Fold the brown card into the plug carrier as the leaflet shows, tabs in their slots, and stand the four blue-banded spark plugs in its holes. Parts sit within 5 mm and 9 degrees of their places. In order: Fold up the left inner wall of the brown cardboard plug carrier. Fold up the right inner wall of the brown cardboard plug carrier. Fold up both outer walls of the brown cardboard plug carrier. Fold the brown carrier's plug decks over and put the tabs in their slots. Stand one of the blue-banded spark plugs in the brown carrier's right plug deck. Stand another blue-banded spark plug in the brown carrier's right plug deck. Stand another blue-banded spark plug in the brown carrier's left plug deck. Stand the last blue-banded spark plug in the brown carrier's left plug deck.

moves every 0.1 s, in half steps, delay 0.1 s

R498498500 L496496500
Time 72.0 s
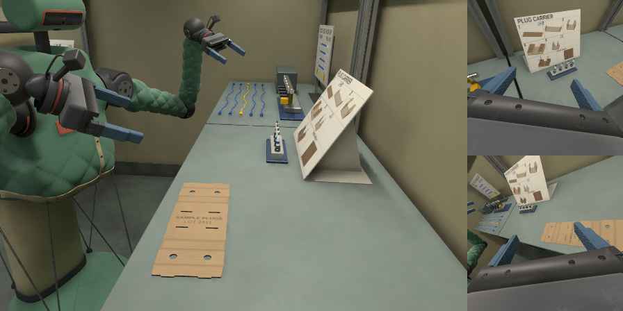C522 R453546411574543551539534415110e351623340 L503534587575544451439517422110e437608687

B499498501
B496492503
L496496498 B492484505
B487476508
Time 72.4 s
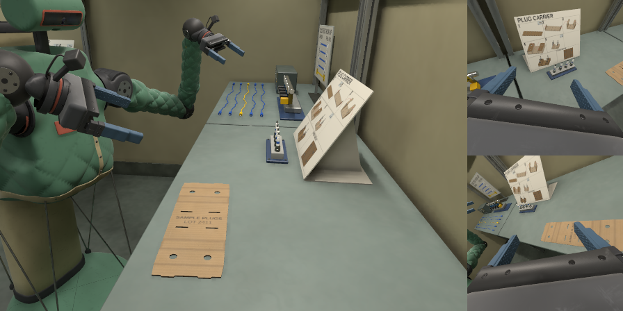C522 R452546410574543552540534415110e351623339 L501534587575544451440517422110e435608686

B483469511
R494498498 B480461514
B477454516
B474449518
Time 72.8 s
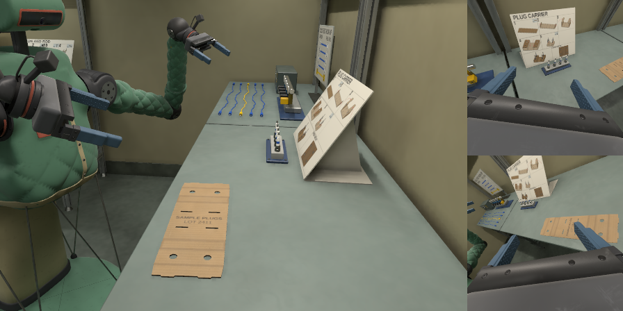C522 R443546404572543554543534416110e345623330 L486534581577544454442517420110e420608680

B471445519
B469440521
B467436522
B467436521
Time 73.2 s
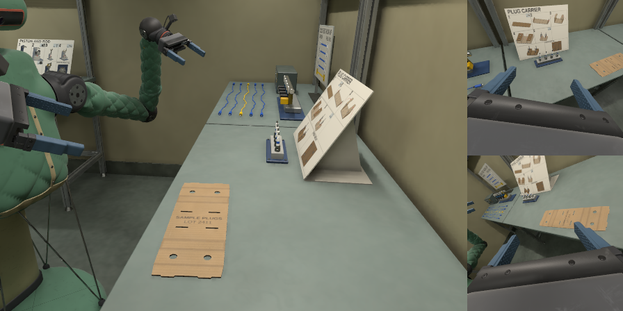C522 R429546392569543558548534419110e336623314 L462534572580544458447517417110e391608668

B467436522
B467436522
B468437522
B470440520
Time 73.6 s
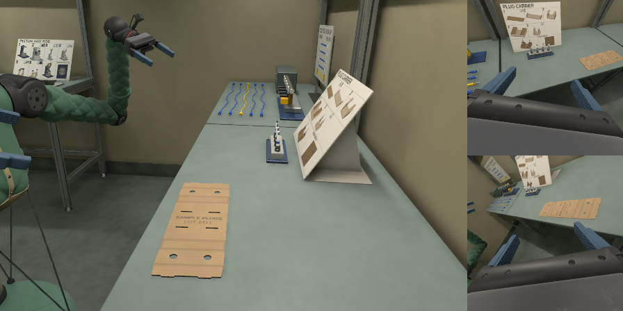C522 R414546378565543563553534422110e326623294 L435534560582544463452517414110e358608650

B471443520
B473448518
B476454516
B479460514
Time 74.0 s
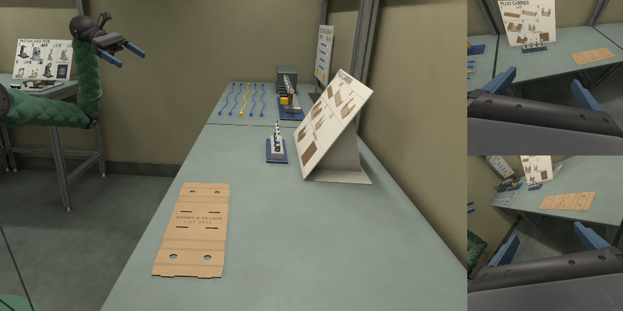C522 R402546365562543566557534425110e319623276 L413534548584544468457517411110e330608634

B483466512
B487474508
B490482506
B495492503
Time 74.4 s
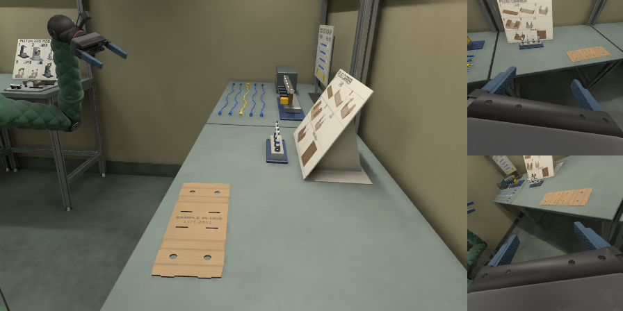C522 R396546358559543568559534427110e315623265 L401534540585544471460517410110e314608623

hold
hold
hold
hold
